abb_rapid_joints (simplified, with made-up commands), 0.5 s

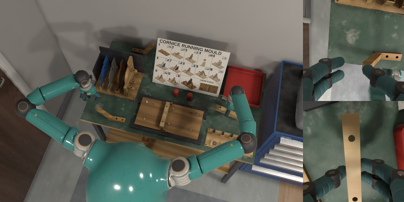R joints 101 82 -87 81 101 -77 32, 554 -416 60, 0 0 -100, 98 -20 0, 17, tips 0 -17 145, 12 17 146, -12 17 146. L joints 103 107 -68 128 -70 88 -37, 369 337 178, 0 -1 -100, 11 -99 1, 27, tips 0 23 145, 12 -22 147, -12 -22 147. Torso joints 413. Base. Camera -263 -248 1718, 41 15 -90, 28 -96 -3
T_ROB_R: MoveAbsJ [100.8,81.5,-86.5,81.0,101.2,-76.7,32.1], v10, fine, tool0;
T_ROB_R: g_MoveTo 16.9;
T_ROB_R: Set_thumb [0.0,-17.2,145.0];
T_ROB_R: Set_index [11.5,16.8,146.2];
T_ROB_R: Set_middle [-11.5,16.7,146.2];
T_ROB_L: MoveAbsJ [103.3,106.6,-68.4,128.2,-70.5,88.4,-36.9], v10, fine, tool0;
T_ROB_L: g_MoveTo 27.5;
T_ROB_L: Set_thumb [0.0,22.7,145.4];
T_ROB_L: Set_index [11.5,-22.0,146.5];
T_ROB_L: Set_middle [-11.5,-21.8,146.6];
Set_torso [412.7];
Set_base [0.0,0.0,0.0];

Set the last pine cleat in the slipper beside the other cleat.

T_ROB_R: MoveAbsJ [101.5,82.0,-86.1,82.3,101.2,-77.8,31.5], v20, fine, tool0;
T_ROB_R: g_MoveTo 2.2;
T_ROB_R: Set_thumb [0.0,-4.1,139.8];
T_ROB_R: Set_index [11.5,6.7,142.8];
T_ROB_R: Set_middle [-11.5,6.6,142.8];
T_ROB_L: MoveAbsJ [103.3,106.5,-68.4,128.2,-70.5,88.4,-36.9], v10, fine, tool0;
T_ROB_L: Set_thumb [0.0,22.8,145.4];
T_ROB_L: Set_index [11.5,-22.1,146.4];
T_ROB_L: Set_middle [-11.5,-21.3,146.5];
